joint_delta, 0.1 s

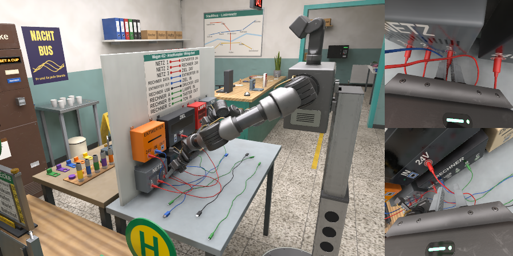R joints 47 -5 -63 87 19 -98 65, 608 56 1112, 63 -5 -77, -31 -93 -19, 24. L joints 59 26 -89 63 -31 -46 98, 701 282 915, 60 20 -77, -2 -97 -26, 11. Torso joints 934. Base. Camera -39 1341 1622, 46 -83 -32, -88 -47 -3

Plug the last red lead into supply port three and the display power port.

L500500500499500500500512 B500500500
